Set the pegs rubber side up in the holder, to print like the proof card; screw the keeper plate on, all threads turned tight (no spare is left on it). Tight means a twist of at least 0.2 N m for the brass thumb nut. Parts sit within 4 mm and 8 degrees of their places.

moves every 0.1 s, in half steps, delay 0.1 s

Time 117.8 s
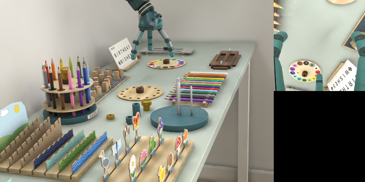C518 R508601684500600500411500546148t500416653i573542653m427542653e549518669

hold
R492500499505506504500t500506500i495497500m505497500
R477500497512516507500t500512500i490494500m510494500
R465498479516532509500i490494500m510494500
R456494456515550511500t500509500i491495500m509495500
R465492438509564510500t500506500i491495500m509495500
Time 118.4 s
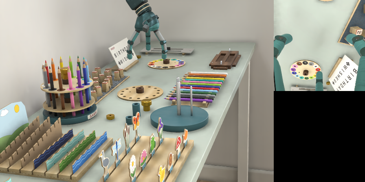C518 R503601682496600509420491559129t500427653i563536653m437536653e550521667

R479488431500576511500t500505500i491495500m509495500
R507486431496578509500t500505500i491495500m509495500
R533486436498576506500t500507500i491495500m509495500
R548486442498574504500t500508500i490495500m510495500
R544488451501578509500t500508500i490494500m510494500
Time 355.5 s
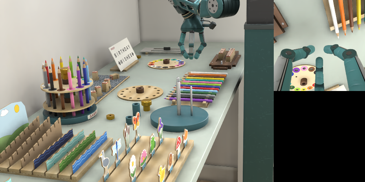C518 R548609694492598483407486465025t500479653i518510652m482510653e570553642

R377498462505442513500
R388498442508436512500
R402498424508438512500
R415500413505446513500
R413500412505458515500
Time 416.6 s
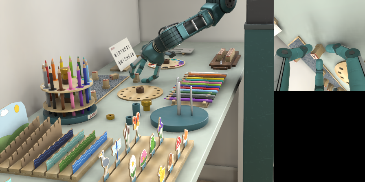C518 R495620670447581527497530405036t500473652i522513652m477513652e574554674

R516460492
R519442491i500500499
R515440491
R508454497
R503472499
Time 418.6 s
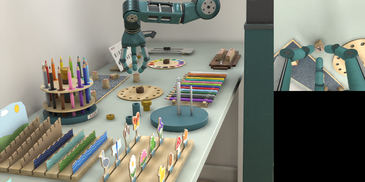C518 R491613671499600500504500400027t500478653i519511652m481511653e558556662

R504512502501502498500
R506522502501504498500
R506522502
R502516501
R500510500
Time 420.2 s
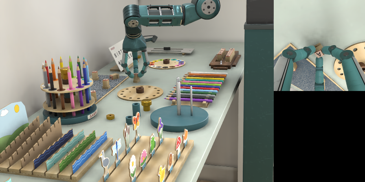C518 R492618672500600501502501400019t500481653i513508653m484510653e558556662

Rt500509497i493496496m511494495
Rt500510496i490494494m513492493
hold
hold
R500484500
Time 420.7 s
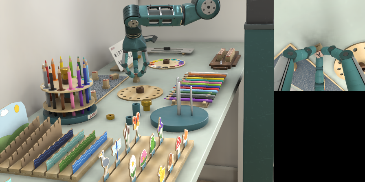C518 R492618672500600501502501400016t500483652i512507652m485509653e558556662

R500468500
R500452500
R501448503500502500500
R501462513500506500500
R506480528500512500500
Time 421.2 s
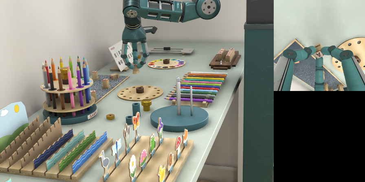C518 R492608672500600501501501400016t500483652i512507652m485509652e558556662

R529490540499520497500
R557494545498526495500
R582494547494532493500
R599494548495536491500
R606494548495540491500
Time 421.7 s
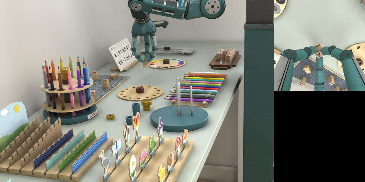C518 R505606683503600497479498402016t500483652i512507652m485509652e564556662

R605496550496544494500
R601496553496552494500m511492494
R601496555496560494500m511492494
R603498554500564496500m511492494
R607500551505560493500i492495496m511492494
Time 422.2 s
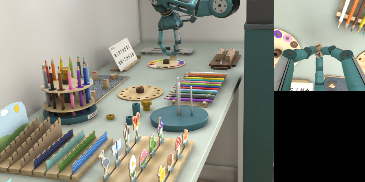C518 R532604696505599490438495422016t500483652i512507652m485509653e573554653

R606502548509552493500m511492494
R603502549514546493500m511492494
R601504555515544489500m511492494
R594504561512542486500m511492494
R586504560511536489500m511491494
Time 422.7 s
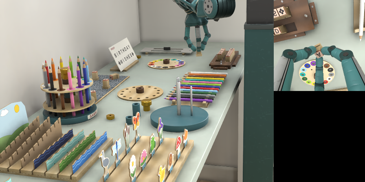C518 R559605709507600496410504457016t500483652i512507652m485509653e567553644

R575504553510528491500m511491494
R564504538509522493500m511491494
R554502520506518496500m511491494
R538502507503512497500m511491494
R522504498501508498500m511491494
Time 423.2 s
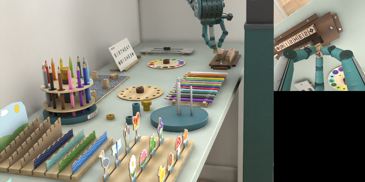C518 R577606719511599500403510479016t500483652i512507652m485509653e559555649

R510516498501504498500m511491494
R504528500m511491494
R500532500m511491494
R500528500m511491494
R500516500m511491494
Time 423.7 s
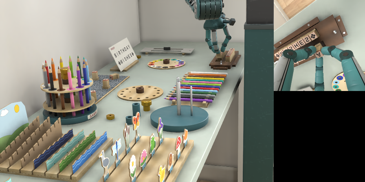C518 R579611719512599500402511481016t500483652i512507652m485509653e558555649

Rm511491494
Rm511491494
Rm511491494
Rm511491494
R500500504m511491494
R501502509i492495496m511491494
R499504513m511491494
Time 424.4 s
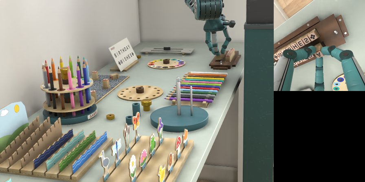C518 R579613719512599500402512481016t500483652i512507652m485509653e558555650

R500504511m511490494
R499506508m511490494
R498506504m511490494
R497504501t499510496m511490493
R497502501i493495496m511490493
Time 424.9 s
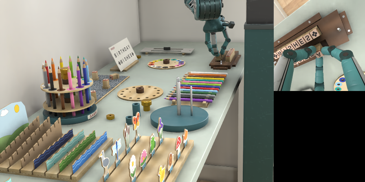C518 R578614721512599500402512481016t500483652i512507652m485508653e558555652

R495502502t499509496m511490493
R496504500501500503500m511490493
R500506500506500507500m511490493
R505506498511500509500m511490493
R507506499513500510500m511490493
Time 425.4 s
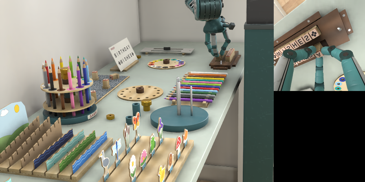C518 R578615721510599501402510482015t500483652i512507652m485508653e558555651

R508506501511500509500m511490493
R506506507501500509500m510490493
R505504509491500507500m510490493
R503502508i493496496m510490493
Rm510490494
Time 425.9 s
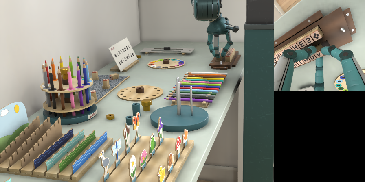C518 R580616722502600504402503482015t500483652i512507652m486508652e557555650

Rm510490494
Rm510490494
Rt500507497i495497498m507493496
Rt500502499i499499499m502498499
Rt500499500i501500500m499500500
Rt500498500i501501500m499501500
Rt500498500i502501500m499501500
Rt500498500i502501500m498501500
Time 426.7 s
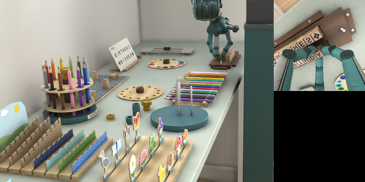C518 R580616722502600504402502482019t500481653i513508652m484509653e557555651

Rt500498500
hold
Rt500500499
hold
Rt500501500
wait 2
R500490500
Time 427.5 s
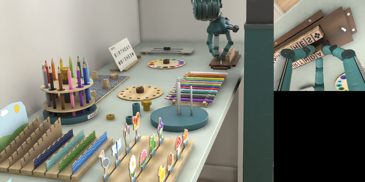C518 R580616722502600504402503482023t500480652i515509652m482510653e557555651

R500478500
R500468500
R496466498t500499500i502501500
R484472496498494499500
R470484490498486499500i503501501
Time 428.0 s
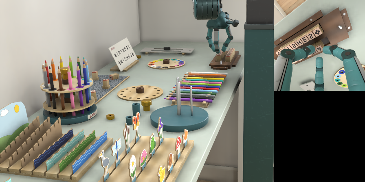C518 R580611722502600504402503482023t500480652i515509652m482510653e557555651

R448492480500478500500
R425494471499470502500
R407492463497462501500
R394494458497456501500
R388496458499454502500
